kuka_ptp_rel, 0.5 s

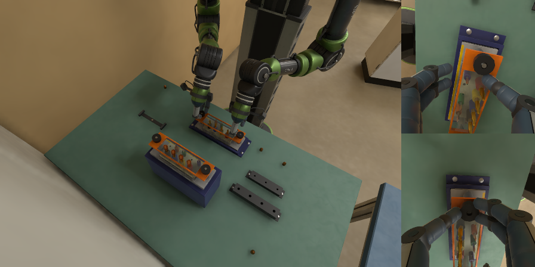R joints -33 -10 119 -16 -74 -155, 400 -43 88, -3 0 -100, -99 -13 3, 16, tips 0 -17 144, 12 16 146, -12 16 146. L joints -27 -18 124 -22 -73 -147, 384 112 83, 0 0 -100, 99 11 1, 41, tips 0 28 145, 12 -30 147, -12 -30 147. Torso joints 731. Base. Camera 825 255 763, -43 -31 -85, -56 83 -2

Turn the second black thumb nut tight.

R: GRIP(1.2)
L: PTP_REL {A1 5.51, A2 -5.87, A3 4.17, A4 3.11, A5 3.34, A6 -4.72}
L: GRIP(44.5)
L: SET_thumb({thumb_x 0.0, thumb_y 5.3, thumb_z 0.2})
